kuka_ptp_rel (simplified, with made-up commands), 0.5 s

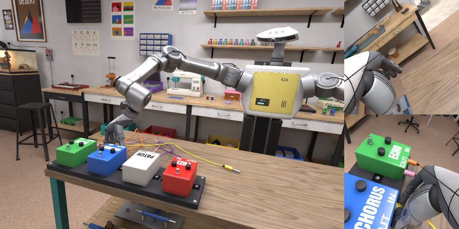R joints 90 72 -118 59 -85 57 -69, 703 -598 40, 30 19 -94, -11 -97 -23, 0, tips 18 39 122, 19 62 124, 7 49 67, -11 46 60. L joints 45 76 -8 127 76 -99 51, 560 376 287, 0 0 -100, -100 0 0, 104, tips 9 10 133, 25 -112 135, 6 -113 135, -11 -113 131. Torso joints 664. Base. Camera 1285 -190 382, -92 -29 -26, -32 95 5

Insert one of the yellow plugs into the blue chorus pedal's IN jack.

R: PTP_REL {A1 0.02, A2 0.04, A3 0.00, A4 0.06, A5 -0.02, A6 0.00, A7 0.03}
R: GRIP(9.3)
R: SET_thumb({thumb_x -2.2, thumb_y -18.4, thumb_z 5.0})
R: SET_index({index_x -3.2, index_y 18.9, index_z 6.1})
R: SET_middle({middle_x 0.0, middle_y -1.0, middle_z 3.7})
R: SET_ring({ring_x 0.0, ring_y -1.0, ring_z 1.9})
